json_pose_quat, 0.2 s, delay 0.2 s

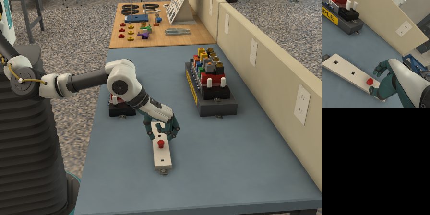R 543 -587 65, 0 0 -100, 98 -17 0, 36, tips 15 21 124, 24 72 125, 6 73 125, -10 40 66, -22 39 59. Base. Camera 354 -1436 638, 20 86 -48, 97 -24 -3
{"arm": {"position": [0.543, -0.587, 0.065], "rotation": [0.002, -0.766, -0.643, 0.001], "gripper": 0.036, "thumb": [0.015, 0.021, 0.124], "index": [0.024, 0.072, 0.125], "middle": [0.006, 0.073, 0.125], "ring": [-0.010, 0.040, 0.066], "little": [-0.022, 0.039, 0.059]}, "base": [0.000, 0.000, 0.000]}

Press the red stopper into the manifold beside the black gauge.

{"arm": {"position": [0.543, -0.587, 0.043], "rotation": [-0.001, -0.766, -0.643, 0.000], "gripper": 0.037, "index": [0.024, 0.073, 0.125], "little": [-0.021, 0.039, 0.059]}}
